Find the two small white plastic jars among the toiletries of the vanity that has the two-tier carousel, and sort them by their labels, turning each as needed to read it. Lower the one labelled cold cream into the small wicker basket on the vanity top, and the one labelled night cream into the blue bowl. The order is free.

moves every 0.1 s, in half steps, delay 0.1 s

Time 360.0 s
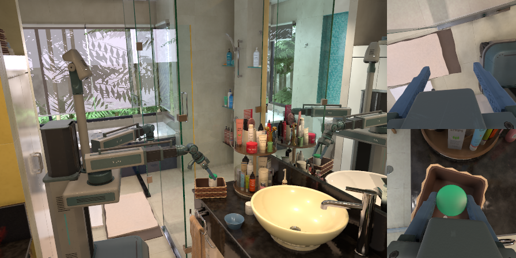C515 R527695674554584512521500402052e470642657 L407705800499600500521500402080e394642780

R498548499e502544501 L498552499e500544500
R499540497e496544500 L499544497e500544500
R499524497e492532499 L501530498e500532500
hold
L500498500
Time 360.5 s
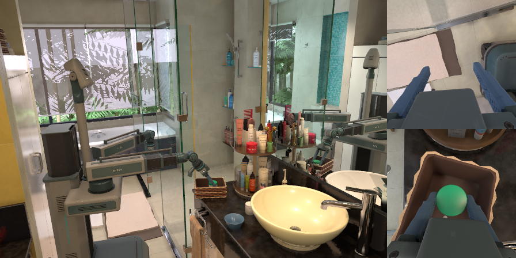C515 R527705674555582512521500402052e469654657 L407716800500600500521500402080e394654780

hold
hold
R498498499500500500500
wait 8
R498498499500500500516
hold
hold
hold
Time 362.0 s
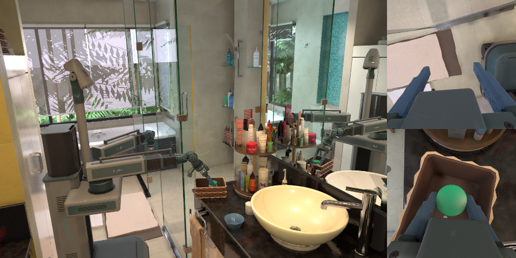C515 R527705673556582512521500402056e469654657 L407716800499600500521500402080e394654780

hold
hold
R498494499501500496500
R494488498501500492500
R487478495501500486500
R483466493504500478500
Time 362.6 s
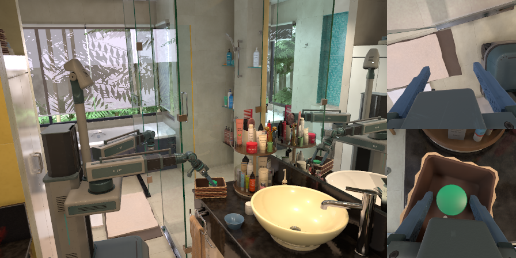C515 R526704673558581513521500402068e467654657 L407716800499600500521500402080e394654780

R492460477506500474500
R512460449505500476500
R531470428505500483500
R544484416
R550494412
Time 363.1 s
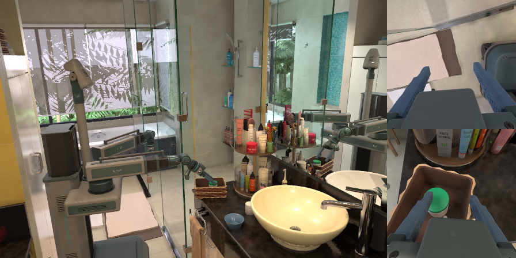C515 R528696664572567516521500402068e459654646 L407716800499600500521500402080e394654780

R552496413
R552498413
R552498413
R551500415
R549502414499502504500 L498498499
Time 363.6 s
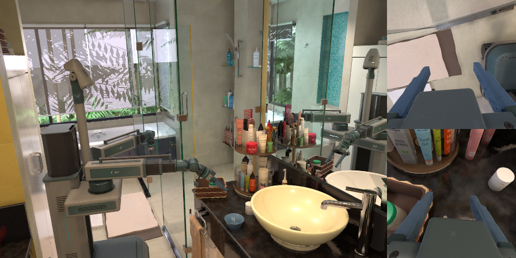C515 R543696640573567516522500402068e472654627 L407716800499600500521500402080e394654780

R549508414498502506500
R549514414498500510500
R545518421497500512500
R538518431497500514500
R528514447497500512500
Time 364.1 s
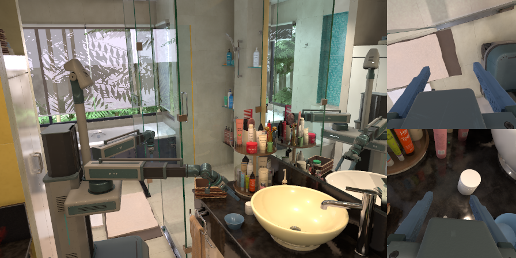C515 R556699617568572515521500402068e489654609 L407716800499600500521500402080e394654780

R519508462497502507500
R511504478499502504500
hold
hold
hold
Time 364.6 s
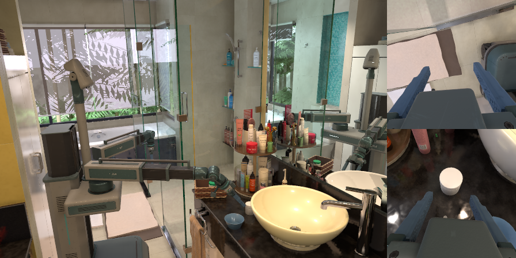C515 R562702608563577514521500402068e497654602 L407716800499600500521500402080e394654780

R498496499
R500498500
R504502501499500504500
R510506502498500506500
R518512503498500510500
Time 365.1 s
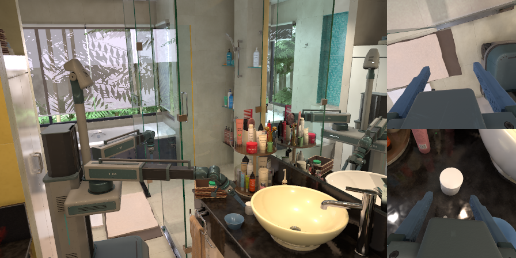C515 R562702609562578513521500402068e498654603 L407716800499600500521500402080e394654780

R524516505499500514500
R529520507498500516500
R531520508495500517500
R527516507496500516500
R522512504497500512500
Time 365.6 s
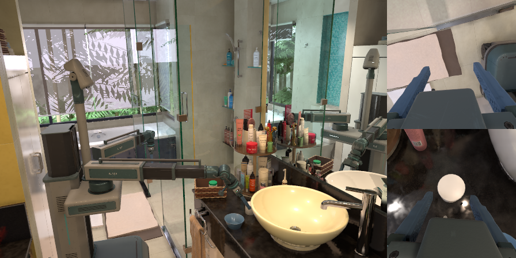C515 R570708611550586511521500402068e512654605 L407716800499600500521500402080e394654780

R516508502498500510500
R514506503499500508500
R510502502500500506500
R506500502500500504500
R502498501499500502500
